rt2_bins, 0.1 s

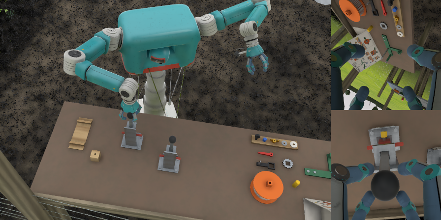R 470 -251 1093, 1 1 -100, 96 27 1, 45, tips 0 -29 123, 29 0 123, 0 30 123, -30 0 123. L 404 431 1192, 69 19 -70, -68 -17 -71, 74, tips 0 44 123, 43 0 123, 0 -43 123, -43 0 123. Base. Camera 1355 -384 2458, -53 19 -83, 25 97 5

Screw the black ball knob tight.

0 129 128 128 128 128 174 163 128 128 128 128 128 128 128 128 128 128 128 128 128 128 128 128 128 128 105 128 128 128 128 128 128 128 128 128 128 128 128 128 128 128
